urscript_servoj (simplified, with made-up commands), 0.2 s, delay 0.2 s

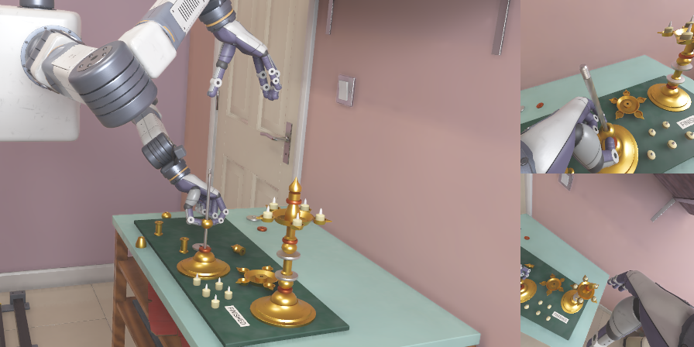R joints 61 87 -23 132 -91 93 -136, 392 -343 1294, 0 0 -100, 100 0 0, 96, tips 15 -12 123, 21 106 124, 4 106 125, -13 107 122, -28 104 102. L joints 62 22 -103 111 14 -64 119, 439 -79 924, -3 -45 -89, -100 0 3, 14, tips 17 -26 107, 17 -65 108, 6 -45 63, -10 -43 56, -22 -42 51. Torso joints 824. Base. Camera -83 -1474 1440, 41 88 -24, 91 -40 8
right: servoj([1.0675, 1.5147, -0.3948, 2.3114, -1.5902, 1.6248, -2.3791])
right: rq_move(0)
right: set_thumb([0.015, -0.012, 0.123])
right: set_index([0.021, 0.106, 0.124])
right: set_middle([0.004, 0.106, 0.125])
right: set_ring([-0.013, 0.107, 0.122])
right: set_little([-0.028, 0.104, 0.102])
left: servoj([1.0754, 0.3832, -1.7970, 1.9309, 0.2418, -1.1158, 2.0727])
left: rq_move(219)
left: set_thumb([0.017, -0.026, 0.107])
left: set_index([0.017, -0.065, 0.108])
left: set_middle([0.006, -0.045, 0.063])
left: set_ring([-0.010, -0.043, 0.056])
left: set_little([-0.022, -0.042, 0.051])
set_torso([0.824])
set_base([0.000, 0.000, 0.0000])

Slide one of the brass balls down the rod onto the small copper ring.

right: servoj([1.0655, 1.5174, -0.3956, 2.3123, -1.5900, 1.6213, -2.3793])
left: servoj([0.9903, 0.3620, -1.8306, 1.8135, 0.1385, -1.0328, 2.1028])
left: rq_move(255)
left: set_thumb([0.018, -0.033, 0.103])
left: set_index([0.019, -0.056, 0.104])
left: set_ring([-0.010, -0.042, 0.056])
left: set_little([-0.022, -0.042, 0.050])
set_base([0.000, 0.000, -0.0001])
